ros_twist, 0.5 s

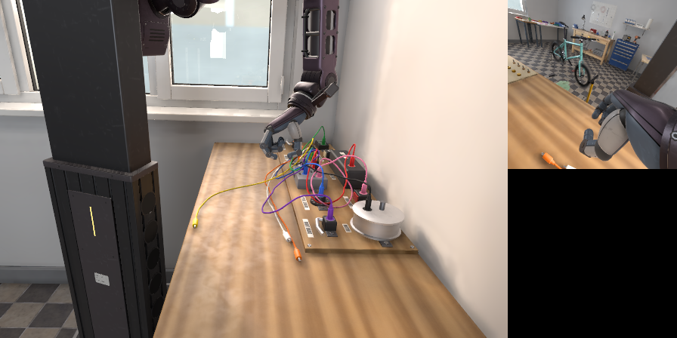R -102 -465 193, -38 -21 -90, -49 87 0, 11, tips 14 23 90, 14 56 92, 5 37 62, -8 34 55, -18 32 50. Base. Camera -738 -605 420, 89 28 -36, 31 -95 3

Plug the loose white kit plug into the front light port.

twist: {linear: {x: -0.012, y: -0.037, z: -0.203}, angular: {x: 0.06, y: -0.11, z: 0.02}}
gripper: {position: 0.011}
thumb: {thumb_x: 0.000, thumb_y: 0.000, thumb_z: 0.000}
index: {index_x: 0.000, index_y: 0.000, index_z: 0.000}
middle: {middle_x: 0.000, middle_y: 0.000, middle_z: 0.000}
ring: {ring_x: 0.000, ring_y: 0.000, ring_z: 0.000}
little: {little_x: 0.000, little_y: 0.000, little_z: 0.000}
cmd_vel: {linear: {x: 0.000, y: 0.000}, angular: {z: 0.000}}
